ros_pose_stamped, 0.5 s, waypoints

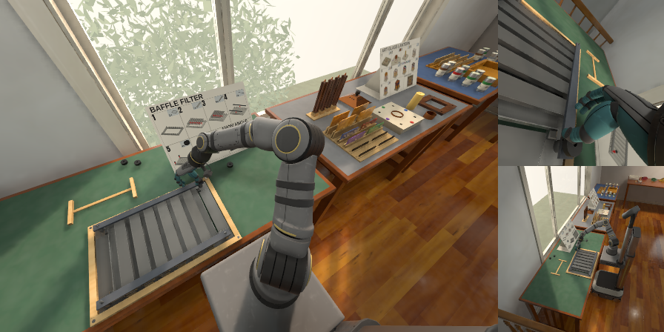R 489 107 55, 0 0 -100, 43 90 0, 40, tips 16 11 105, 21 64 106, 6 64 105. Base. Camera 6 119 650, 56 -33 -76, -51 -86 0
pose: {position: {x: 0.4886, y: 0.1069, z: 0.0553}, orientation: {x: -0.219, y: -0.976, z: 0.001, w: 0.001}}
gripper: {position: 0.0396}
thumb: {thumb_x: 0.0164, thumb_y: 0.0115, thumb_z: 0.1051}
index: {index_x: 0.0205, index_y: 0.0638, index_z: 0.1058}
middle: {middle_x: 0.0058, middle_y: 0.0637, middle_z: 0.1054}
base: {forward: 0.0000, left: 0.0000, turn_left: 0.000}

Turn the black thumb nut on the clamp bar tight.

pose: {position: {x: 0.5069, y: 0.0873, z: 0.0552}, orientation: {x: -0.175, y: -0.985, z: -0.003, w: 0.000}}
gripper: {position: 0.0329}
thumb: {thumb_x: 0.0089, thumb_y: 0.0177, thumb_z: 0.1035}
index: {index_x: 0.0205, index_y: 0.0636, index_z: 0.1058}
middle: {middle_x: 0.0058, middle_y: 0.0638, middle_z: 0.1054}
base: {forward: 0.0001, left: 0.0000, turn_left: 0.000}
